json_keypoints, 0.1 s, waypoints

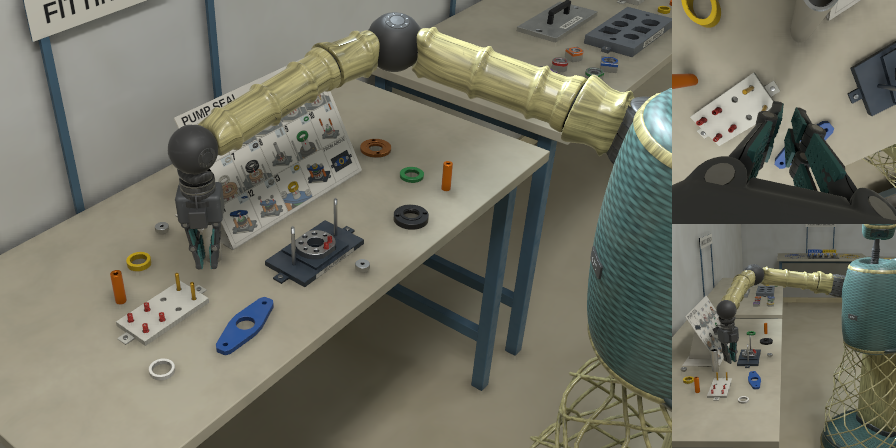R 891 -136 111, -2 0 -100, -100 -3 2, 15. Base. Camera 632 1157 1112, 1 -81 -58, -100 -1 0
{"arm": {"points": [893.1, -136.2, 230.8, 908.3, -135.7, 110.5, 873.6, -136.8, 111.1]}, "base": [0.0, 0.0, 0.000]}

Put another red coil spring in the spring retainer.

{"arm": {"points": [958.2, -86.7, 202.2, 976.1, -88.8, 82.2, 941.1, -84.0, 82.2]}, "base": [0.2, 0.0, 0.001]}
